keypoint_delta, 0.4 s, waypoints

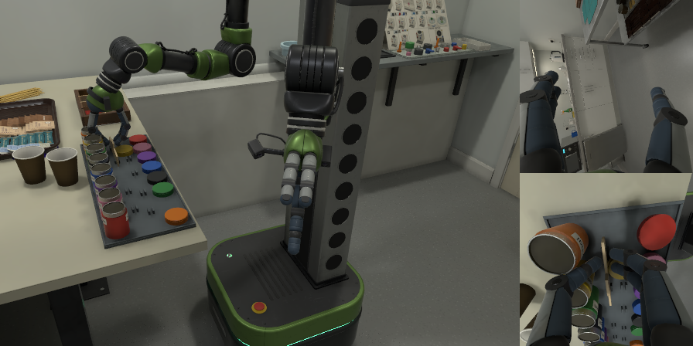R -388 517 1070, 0 100 0, 91 0 41, 11, tips 0 -15 145, 12 13 146, -12 13 146. L 58 354 486, -14 46 -88, 7 89 45, 126, tips 0 75 145, 12 -74 147, -12 -74 147. Base. Camera 1306, 1 50 87, 100 -3 0

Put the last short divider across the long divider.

R500501500507500503493500497t500504500i500496500m500496500 L500500500 B500500500
